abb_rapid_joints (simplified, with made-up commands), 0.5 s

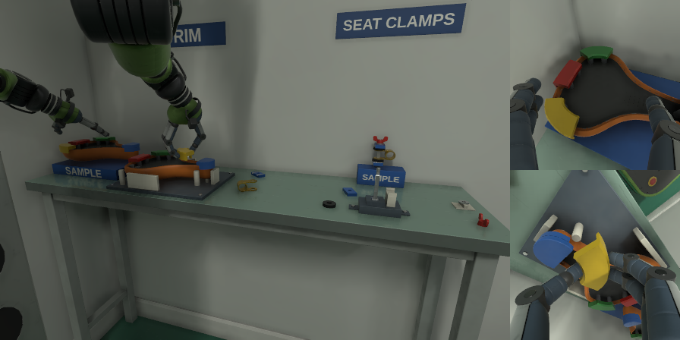R joints -26 -17 104 -38 -62 -92, 418 -110 114, 22 20 -96, -71 71 -1, 27, tips 0 -22 145, 12 23 146, -12 23 147. L joints 21 -17 96 58 -51 32, 509 303 146, 77 26 -58, 24 -96 -12, 126, tips 0 75 145, 12 -74 147, -12 -74 147. Torso joints 813. Base. Camera -316 -476 285, 94 21 -28, 21 -98 0
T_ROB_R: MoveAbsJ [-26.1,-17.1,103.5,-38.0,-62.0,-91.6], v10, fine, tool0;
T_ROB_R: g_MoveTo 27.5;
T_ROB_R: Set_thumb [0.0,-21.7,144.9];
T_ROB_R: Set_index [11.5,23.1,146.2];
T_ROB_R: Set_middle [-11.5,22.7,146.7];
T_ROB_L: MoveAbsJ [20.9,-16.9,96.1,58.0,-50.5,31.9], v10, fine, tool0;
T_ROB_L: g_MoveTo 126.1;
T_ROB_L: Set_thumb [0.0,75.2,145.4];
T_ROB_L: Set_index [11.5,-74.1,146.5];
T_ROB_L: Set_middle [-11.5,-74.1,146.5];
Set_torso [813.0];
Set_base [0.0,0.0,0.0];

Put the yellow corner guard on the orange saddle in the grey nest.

T_ROB_R: MoveAbsJ [-40.0,-5.0,92.6,-36.5,-62.1,-93.6], v300, fine, tool0;
T_ROB_R: g_MoveTo 12.5;
T_ROB_R: Set_thumb [0.0,-6.8,139.9];
T_ROB_R: Set_index [11.5,11.9,142.9];
T_ROB_R: Set_middle [-11.5,10.4,143.2];
